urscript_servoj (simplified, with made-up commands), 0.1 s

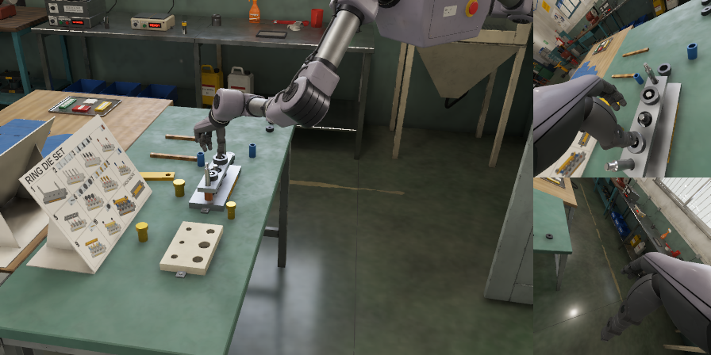R joints -13 69 127 43 -62 40, 449 -424 376, 0 0 -100, 100 0 0, 96, tips 15 -12 123, 26 105 124, 5 106 125, -16 106 122, -40 102 103. L joints -26 44 105 26 -39 20, 368 481 154, 0 2 -100, -100 -4 0, 51, tips 15 -13 124, 23 -79 125, 5 -80 125, -12 -41 60, -27 -39 54. Torso joints 673. Base. Camera -922 1201 869, 71 -51 -48, -58 -82 2
right: servoj([-0.2193, 1.2018, 2.2223, 0.7517, -1.0892, 0.6915])
right: rq_move(0)
right: set_thumb([0.015, -0.012, 0.123])
right: set_index([0.026, 0.105, 0.124])
right: set_middle([0.005, 0.106, 0.125])
right: set_ring([-0.016, 0.106, 0.122])
right: set_little([-0.040, 0.102, 0.103])
left: servoj([-0.4596, 0.7653, 1.8250, 0.4606, -0.6789, 0.3575])
left: rq_move(119)
left: set_thumb([0.015, -0.013, 0.124])
left: set_index([0.023, -0.079, 0.125])
left: set_middle([0.005, -0.080, 0.125])
left: set_ring([-0.012, -0.041, 0.060])
left: set_little([-0.027, -0.039, 0.054])
set_torso([0.673])
set_base([0.000, 0.000, 0.0000])

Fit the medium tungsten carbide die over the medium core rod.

left: servoj([-0.3011, 0.6016, 1.8477, 0.3656, -0.8769, 0.3294])
left: rq_move(85)
left: set_thumb([0.015, -0.007, 0.124])
left: set_index([0.024, -0.086, 0.125])
left: set_middle([0.005, -0.086, 0.125])
left: set_ring([-0.012, -0.040, 0.065])
left: set_little([-0.027, -0.038, 0.058])
